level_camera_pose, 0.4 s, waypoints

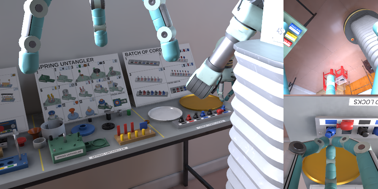R 356 472 1190, 0 100 0, -100 0 9, 6, tips 0 -11 146, 9 5 146, -9 5 146. L -49 56 317, 0 100 0, -15 0 99, 142, tips 0 82 147, 71 -41 147, -71 -41 147. Base. Camera 553, -2 34 94, 100 5 0
R589618547500600500400500509006t500500500i500500500m500500500 L488514329500600500485500599142t500500500i500500500m500500500 B500500500

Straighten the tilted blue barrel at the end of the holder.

R589619548500600500404500471032t500487500i511507500m489507500
